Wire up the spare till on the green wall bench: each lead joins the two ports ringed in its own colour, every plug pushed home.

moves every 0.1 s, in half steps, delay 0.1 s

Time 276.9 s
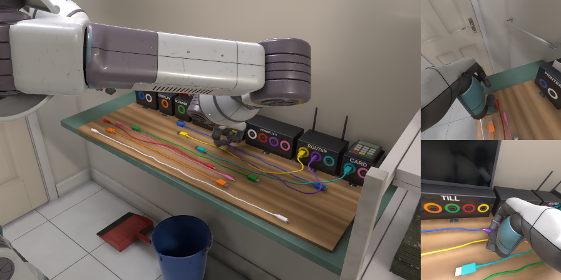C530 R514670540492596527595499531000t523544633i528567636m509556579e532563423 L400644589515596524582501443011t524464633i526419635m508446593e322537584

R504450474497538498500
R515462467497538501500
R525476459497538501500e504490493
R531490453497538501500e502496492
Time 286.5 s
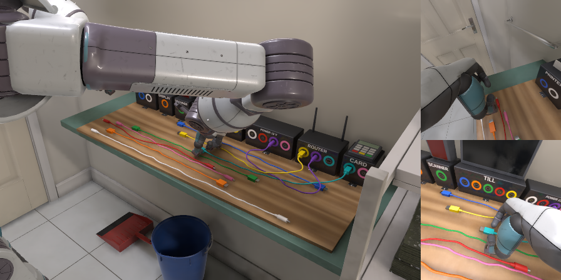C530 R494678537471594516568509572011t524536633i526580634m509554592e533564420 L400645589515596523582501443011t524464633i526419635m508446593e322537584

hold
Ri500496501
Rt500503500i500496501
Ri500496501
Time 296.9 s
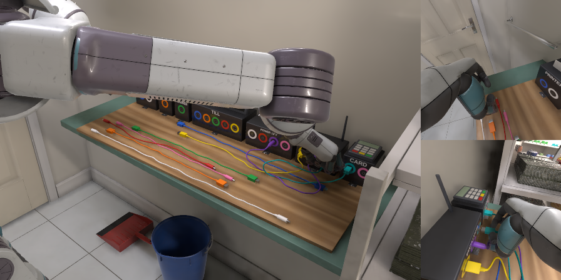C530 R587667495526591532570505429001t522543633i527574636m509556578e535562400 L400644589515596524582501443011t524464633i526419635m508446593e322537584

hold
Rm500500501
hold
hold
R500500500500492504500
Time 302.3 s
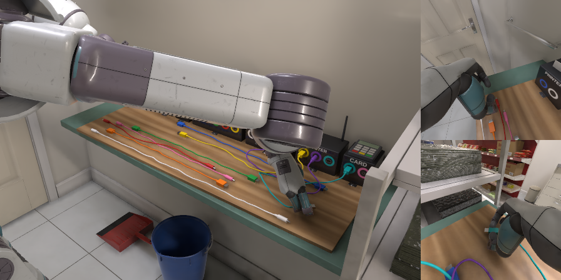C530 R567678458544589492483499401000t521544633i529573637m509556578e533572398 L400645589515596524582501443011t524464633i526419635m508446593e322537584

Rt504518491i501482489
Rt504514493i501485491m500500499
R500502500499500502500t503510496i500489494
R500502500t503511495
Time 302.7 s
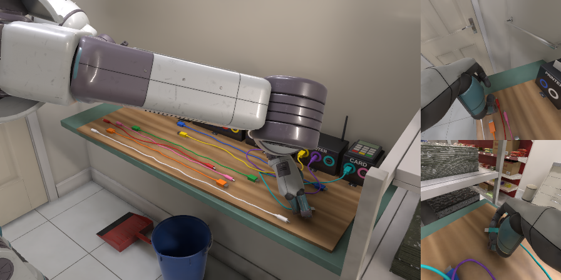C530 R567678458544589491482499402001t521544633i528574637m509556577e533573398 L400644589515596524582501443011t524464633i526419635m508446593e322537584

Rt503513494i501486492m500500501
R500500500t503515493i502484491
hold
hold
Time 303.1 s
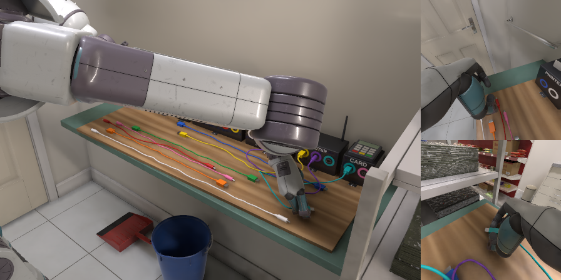C530 R567678458543590491482499402001t520544633i526574636m509556578e533573398 L400645589515596523582501443011t524464633i526419635m508446593e322537584

hold
hold
R500500500
hold
hold
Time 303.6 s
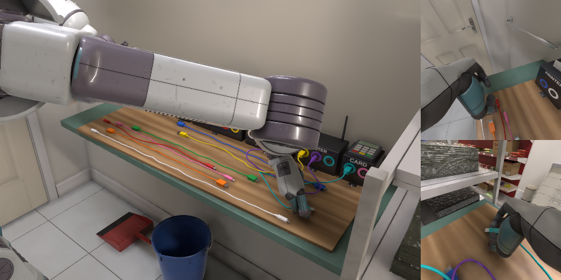C530 R567678458543590491482499402001t520544633i526574636m509556578e533573398 L400645589515596524582501443011t524464633i526419635m508446593e322537584

hold
Rt502508497i502491496
Rt501500500i500499500
Rt500499500i500501500
Rt500499500
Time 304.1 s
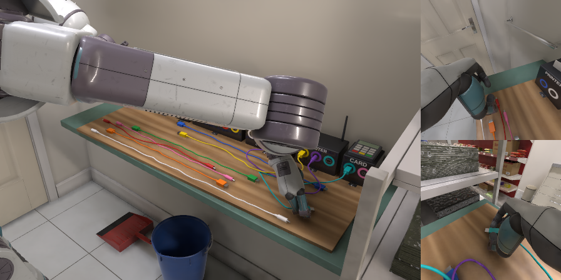C530 R567678458544590491482499402002t520543633i526574637m509556578e533573398 L400644589515596524582501443011t524464633i526419635m508446593e322537584

Rt500499500i500501500
Rt500499500
Rt500494500i499505499m500500501
Rt502491501i499507498m500499506
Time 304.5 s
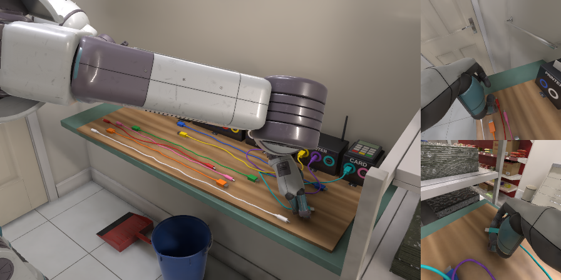C530 R567678458544590491482499402004t520542633i526576637m509556578e533573398 L400644589515596524582501443011t524464633i526419635m508446593e322537584

Rt504491501m500500507
Rt505493500i500502499m500500507
Rt503498500i500499500m500500507
Rt501502500m500499506
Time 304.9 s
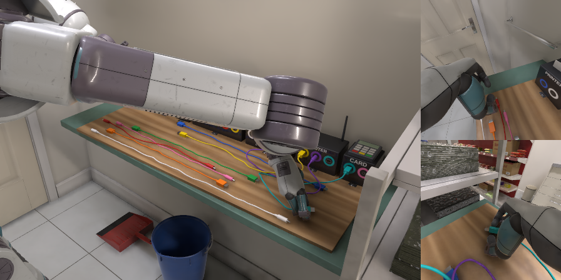C530 R567678458544590491482499402017t524532633i526583635m509556586e533573398 L400644589515596524582501443011t524464633i526419635m508446593e322537584

Rm500499505
Rt499503500i500499500m500499503
R497500501501498503500
R492502502503496511500t500501500
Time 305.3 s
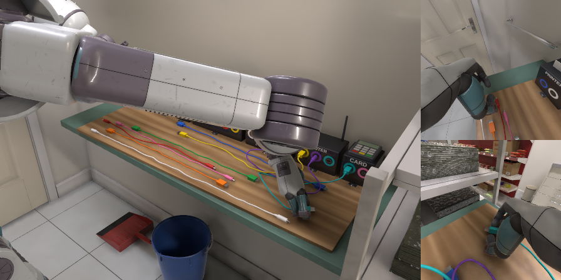C530 R567678458543590491482499402013t524535633i526581635m509554592e533573398 L400644589515596524582501443011t524464633i526419635m508446593e322537584

R487502502504494516500
R485500502503494518500
R487498502503494514500
hold
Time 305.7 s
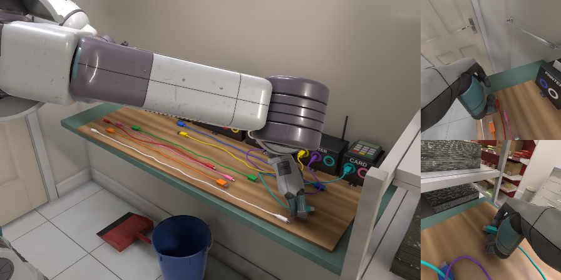C530 R564678459534594495486499401011t525536633i526581635m509554592e533572396 L400644589515596524582501443011t524464633i526419635m508446593e322537584

R498500499
hold
hold
R501500498499510502500
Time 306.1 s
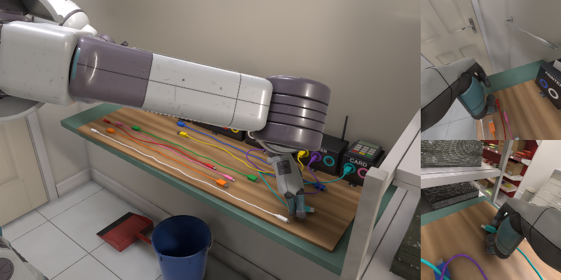C530 R563678459533594496487500401012t525536633i526581635m509554592e533572395 L400645589515596524582501443011t524464633i526419635m508446593e322537584

R499502497499520502500
R499502497500526500500
R499502497500524500500
R501506498500516500500
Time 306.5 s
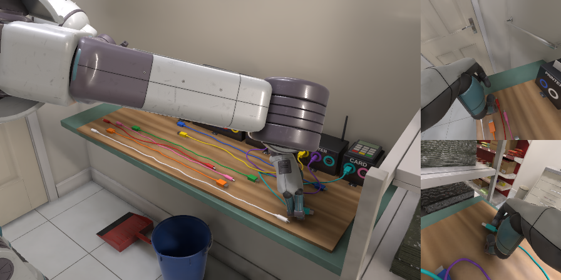C530 R563679458531595491474500404012t524536633i526581635m509554592e533573397 L400645589515596524582501443011t524464633i526419635m508446593e322537584

R501508498
hold
R501508498
hold
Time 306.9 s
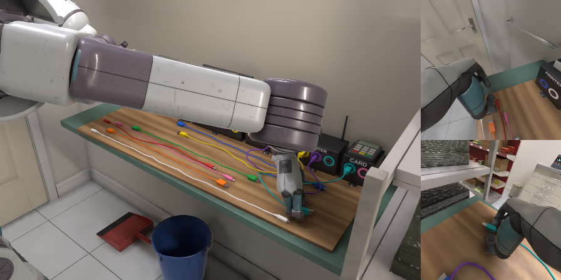C530 R563679458531595490469500405011t524536633i526581635m509554592e533574398 L400645589515596523582501443011t524464633i526419635m508446593e322537584

Rt499500501
R499506497
R498500492
R497494486
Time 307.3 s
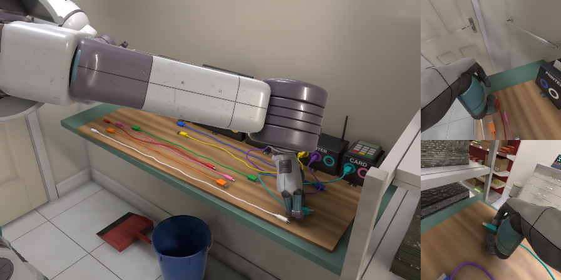C530 R563679457531595490469500405012t524535633i526581635m509554592e533573397 L400645589515596523582501443011t524464633i526419635m508446593e322537584

R496490479
R497488477
R496492476
R494498480t501500500
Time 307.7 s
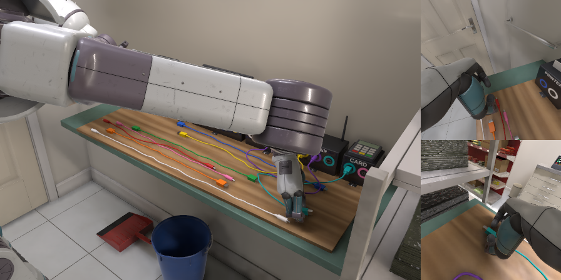C530 R562677453531595490469500405012t524536634i526581635m509554592e533572392 L400644589515596524582501443011t524464633i526419635m508446593e322537584

R497500486
R499500495
hold
hold
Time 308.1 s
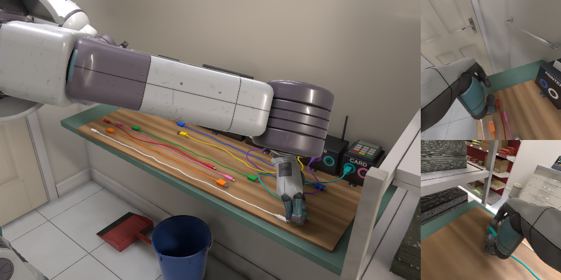C530 R562677451531595490469500405012t524536634i526581635m509554592e533571391 L400644589515596524582501443011t524464633i526419635m508446593e322537584

hold
R500500500500504500500
R498494503500516500500
R497486505500530500500
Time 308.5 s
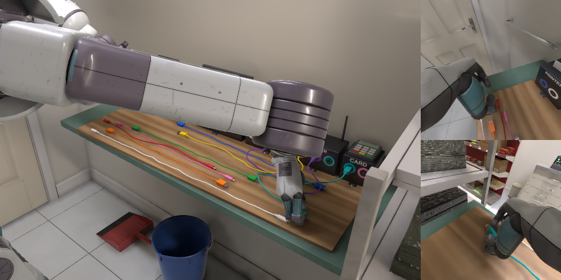C530 R561676451530595488465500406012t524536634i526581635m509554592e533572391 L400644589515596524582501443011t524464633i526419635m508446593e322537584

R496480507500538500500
R496480507500540500500
R496482507500540500500
R498482508500540500500
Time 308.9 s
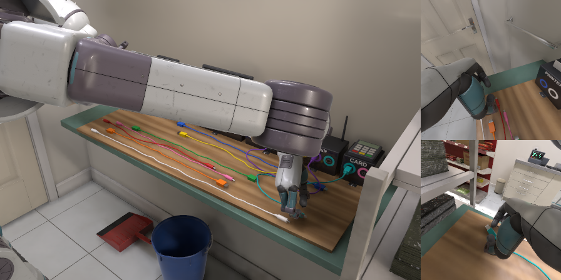C530 R560672453526595481441500419012t524536634i526581635m509554592e533573393 L400644589515596524582501443011t524464633i526419635m508446593e322537584

R498482508500540500500
R498482508500538500500
R498488503500524500500
hold
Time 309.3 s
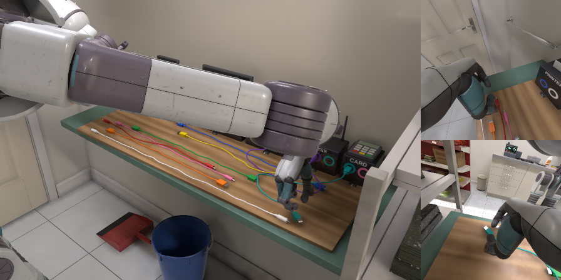C530 R560669454521594475423500436012t524536634i526581635m509554592e533573394 L400644589515596524582501443011t524464633i526419635m508446593e322537584

hold
hold
R500506488500494500500t500498500i500502500
R500514474500488500500t500495500i500505500e502492482
R497520463500484500500t500493500i499506500
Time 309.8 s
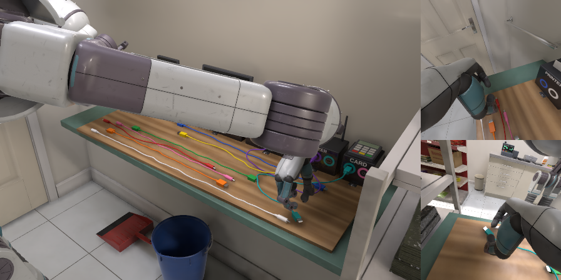C530 R560669452521594475424500435013t524535634i526582635m509554592e533573393 L400645589515596523582501443011t524464633i526419635m508446593e322537584

R497522463500482500500t500495500i499505500
R498526473500486500500
R499530486500492500500
R499526495
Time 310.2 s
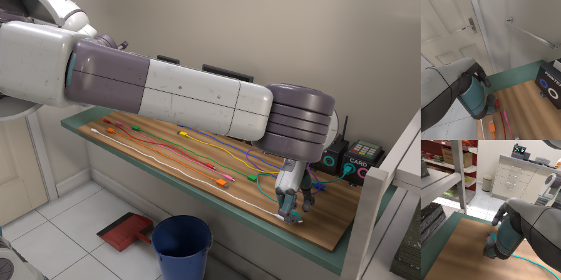C530 R559674446524594478432500427021t524529634i525587635m509554592e533573389 L400644588515596524582501443011t524464633i526419635m508446593e322537584

R500522500
R509512512
R516504524
R519500530
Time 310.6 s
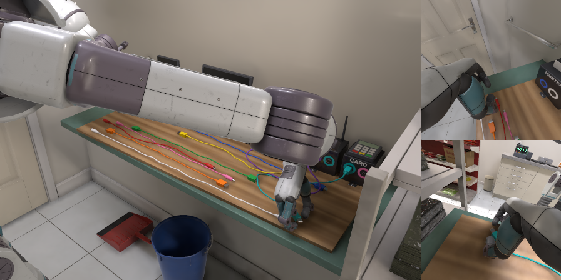C530 R560678447524594478432500427021t524529634i525587635m509554592e533575392 L400644589515596524582501443011t524464633i526419635m508446593e322537584

R520500529
R516500528
R508500526
R489500519
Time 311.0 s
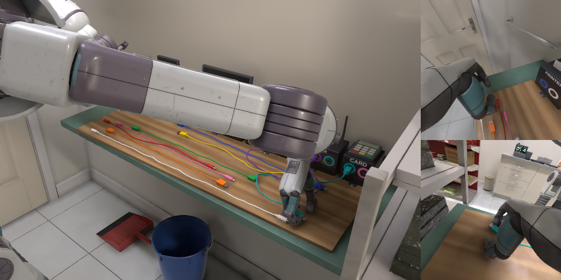C530 R564678453524595478432500427021t524529634i525588635m509554592e532576398 L400645589515596524582501443011t524464633i526419635m508446593e322537584

R475498510
R480498502
hold
hold
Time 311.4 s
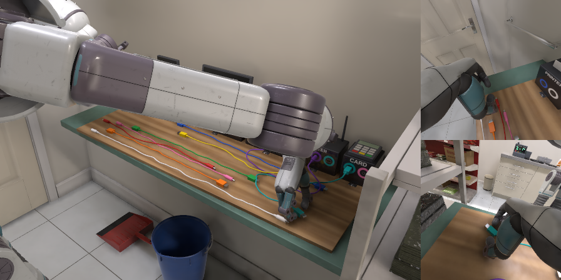C530 R560678455524594478432500427021t524529634i525587635m509554592e532576398 L400644589515596524582501443011t524464633i526419635m508446593e322537584

hold
hold
hold
hold
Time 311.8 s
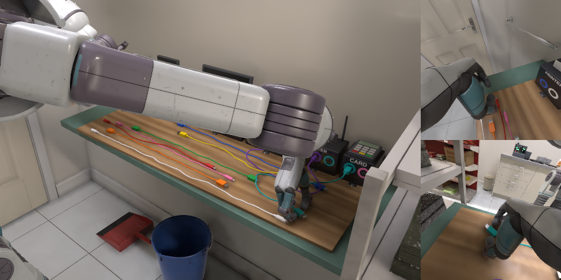C530 R560678455524594477432500427021t524529634i525587635m509554592e532576398 L400645589515596523582501443011t524464633i526419635m508446593e322537584

R498502503500516500500t500502500i500498500
R499504506500530500500t500505500i501495500
R499504509500540500500
R499504509501540498500
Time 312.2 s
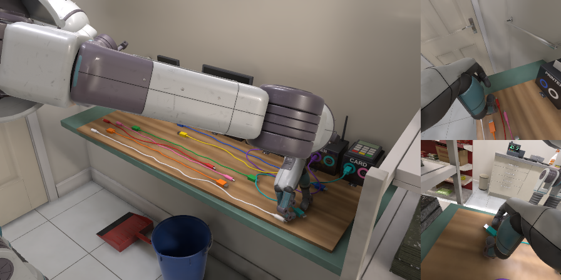C530 R560678455520594474423499436017t524532634i526584635m509554592e532578400 L400644589515596524582501443011t524464633i526419635m508446593e322537584

R500504507501540498500t500500499i500498499
R500504504500538500500t500507496i501491496m500500498
R499502502502524501500t502515494i503484493m500499496
Rt502518493i503482492
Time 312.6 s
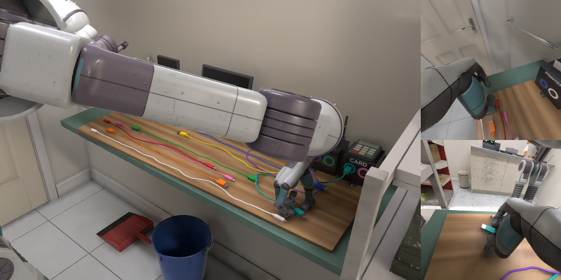C530 R559679457513594469408499460009t524537631i527578633m509554591e531580401 L400644589515596524582501443011t524464633i526419635m508446593e322537584

Rt499495503i498507504m500500502
R500500500500500500500t499493503i498510504
Rt499495502i499503503
Rt501507497i502490496m500501499
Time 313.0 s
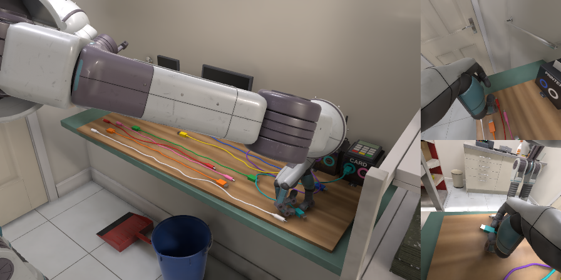C530 R559679456512595470408500461010t524537633i526581635m509554592e531580400 L400644589515596524582501443011t524464633i526419635m508446593e322537584

Rt502517493i504480491m500499496
Rt502515494i503485493m500500496
Rt501513495i502487494m500500496
Rt502514495i502486494m500500496
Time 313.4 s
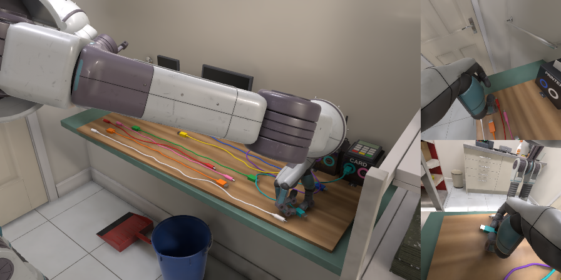C530 R560679456512595470408499461002t525541631i528573633m509554588e531580400 L400645589515596524582501443011t524464633i526419635m508446593e322537584

Rt502515494i503485493m500500496
Rt502517492i503483491m500500496
Rt502518492i502482490m500500496
Ri499482490m500500496
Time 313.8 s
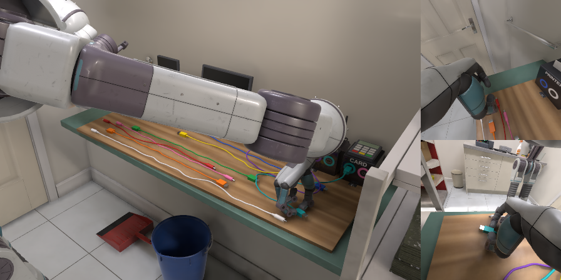C530 R559679457512595470408499461001t525542632i533572635m509554584e531580401 L400645589515596524582501443011t524464633i526419635m508446593e322537584

Rt502519491i498482490
Rt503520490i500480488m500501497
hold
Rm500502498
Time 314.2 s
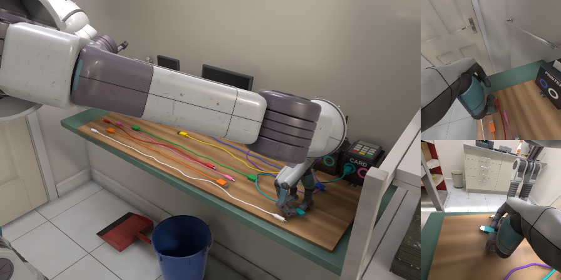C530 R560678456512595470408500461001t523542633i527573636m509555580e531580400 L400644589515596524582501443011t524464633i526419635m508446593e322537584

R501490503500496500500
R499474502500492500500
R499460502500482500500
R498458499500470500500
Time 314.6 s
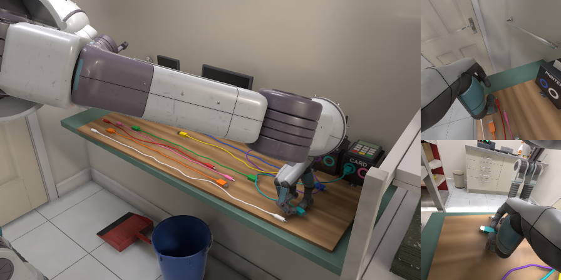C530 R560675457513595471410500457002t523542633i528573636m509556578e532577399 L400645589515596523582501443011t524464633i526419635m508446593e322537584

R497464498500462500500
R498464499498460499500e508470491
R499464502498460499500e509460496
R501464503499462502500e510454499
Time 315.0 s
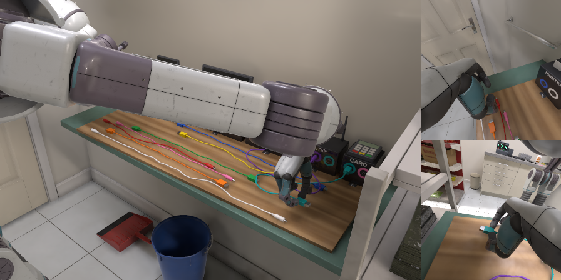C530 R559667457521594475424500435002t523542633i528573636m509556578e534571397 L400644589515596524582501443011t524464633i526419635m508446593e322537584

R503466507499462502500e508460502
R507470511499462502500e507462507
R512474519500462500500e508460514
R517480522500462500500e506466518
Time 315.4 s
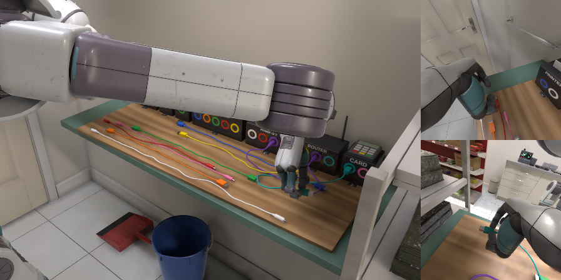C530 R561661459527595482445500417002t523542633i528573636m509556578e535563398 L400645589515596524582501443011t524464633i526419635m508446593e322537584

R517488527498460499500
R518496528498460499500
R518502528500460500500
R519504526500462500500t506520490i504479487
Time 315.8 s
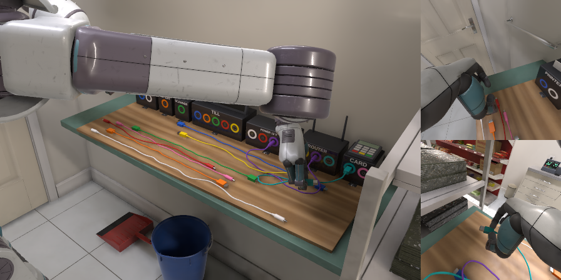C530 R565659464531595490470499405002t523542633i528573636m509556578e536560401 L400645589515596523582501443011t524464633i526419635m508446593e322537584

R518502528500462500500
R518502528500460500500
R520504529500460500500
R521504527501460498500
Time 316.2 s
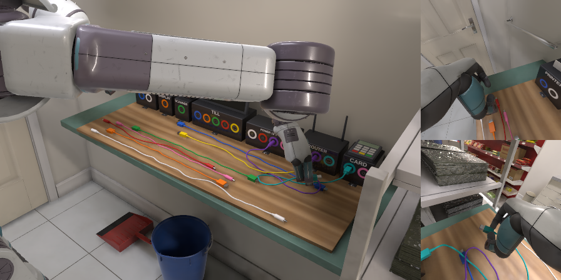C530 R569659471532595499501499400003t526541633i527572636m509556578e536558402 L400644589515596524582501443011t524464633i526419635m508446593e322537584

R519504526501460498500
R519504526500462500500
R521504527500462500500
R520506529502460501500
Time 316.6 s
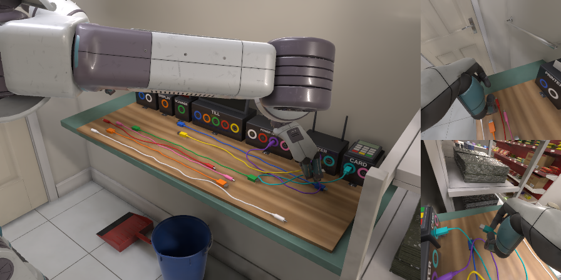C530 R573660476531595507525499403003t526541633i527572636m509556578e536557402 L400644589515596524582501443011t524464633i526419635m508446593e322537584

R519508526503460499500
R519510526503460499500
R520514524501462498500
R520516524500460500500
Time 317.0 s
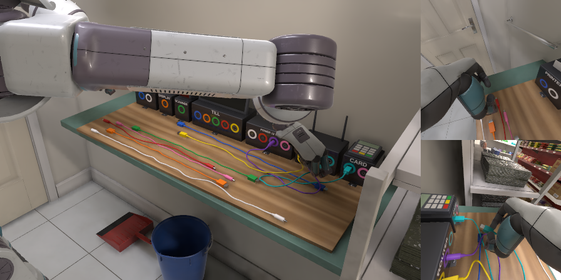C530 R577662482528595516551499414003t526541633i527572636m509556578e536556400 L400644589515596524582501443011t524464633i526419635m508446593e322537584

R520520521500460500500
R519520519502462501500
R512516512503474499500
R504506505503488499500
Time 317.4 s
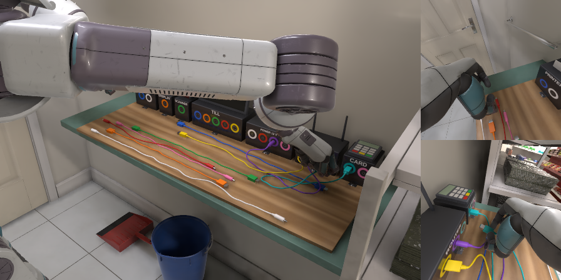C530 R581666487523595522572499430003t526541633i527572636m509556578e536556397 L400645589515596523582501443011t524464633i526419635m508446593e322537584

hold
R500500500
Rt502521489
hold
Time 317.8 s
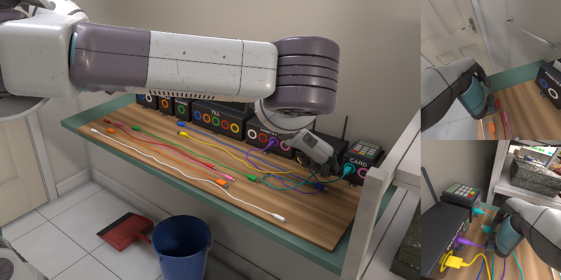C530 R581666487522595524574500432003t526541633i527572636m509556578e536556397 L400644589515596524582501443011t524464633i526419635m508446593e322537584

hold
hold
hold
R508502510491494506500
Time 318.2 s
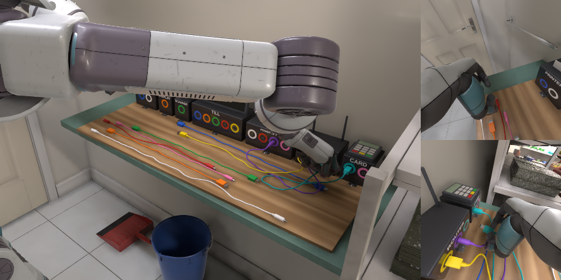C530 R581666487522594524574500432003t526541633i527572636m509556578e536556397 L400644589515596524582501443011t524464633i526419635m508446593e322537584

R516502519483488513500
R523502528479486515500
R522502525478486513500
R519500523486490508500
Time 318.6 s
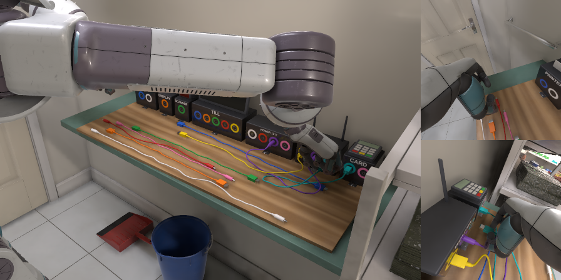C530 R584667491512598513580498439003t526541633i527572636m509556578e536556404 L400645589515596524582501443011t524464633i526419635m508446593e322537584

R516498517
R512498512
R507500507
hold
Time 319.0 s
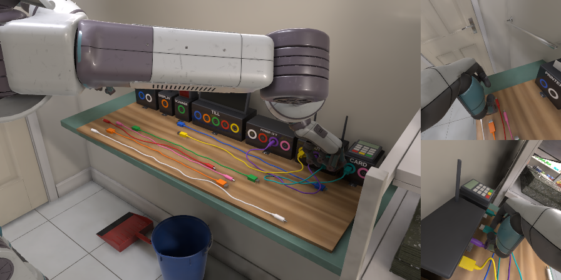C530 R587667494510599511581498441003t526541633i527572636m509556578e536556408 L400644589515596524582501443011t524464633i526419635m508446593e322537584

hold
hold
hold
hold
R502500501498502499500t501520489i505479486
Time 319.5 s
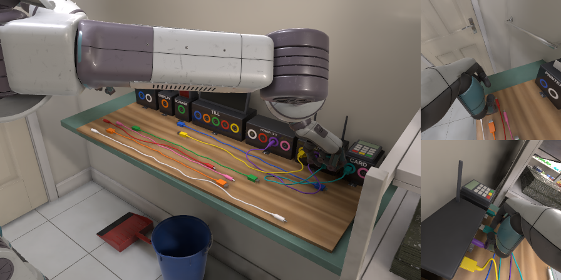C530 R587667494510599511581498441003t526541633i527572636m509556578e536556408 L400644589515596524582501443011t524464633i526419635m508446593e322537584

R505500508
R507500511
R506500509
hold
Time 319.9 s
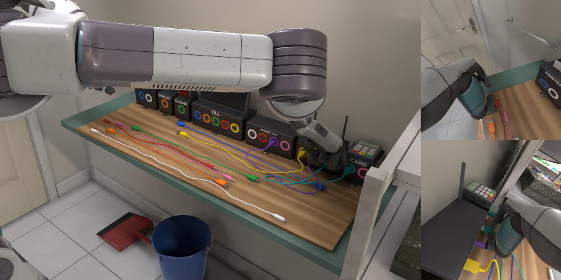C530 R588667495511599510580497440003t525541633i527572636m509556578e535557410 L400645589515596524582501443011t524464633i526419635m508446593e322537584

R501500503
hold
hold
R502502504t503522488i505477484
R503502507t503524487i505476483
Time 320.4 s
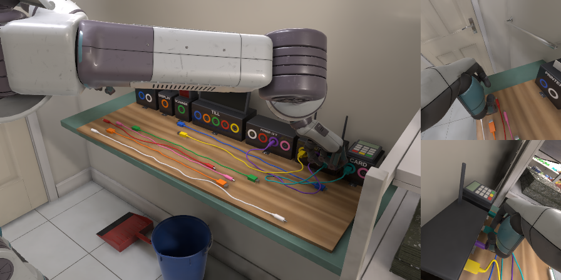C530 R588667495511599510580497440003t525541633i527572636m509556578e535557410 L400644589515596524582501443011t524464633i526419635m508446593e322537584

R507502511
R510502518
R512502519
R511502521
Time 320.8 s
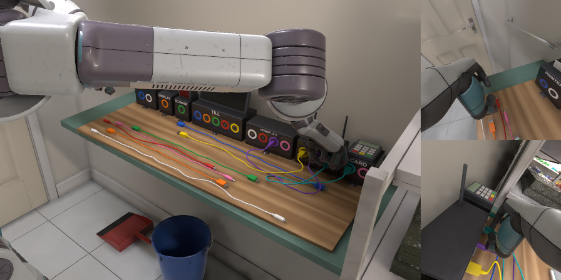C530 R589667496511599510580497440002t522542633i528572636m509556578e535557412 L400644588515596524582501443011t524464633i526419635m508446593e322537584

hold
Rt507524486i504476484
R502502508
R498502503
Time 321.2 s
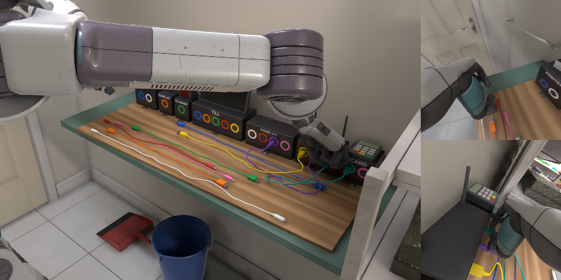C530 R590667497511599510580497440002t519542633i528572636m509556578e535557412 L400644588516596524582501443011t524464633i526419635m508446593e322537584

R496502502
hold
hold
hold
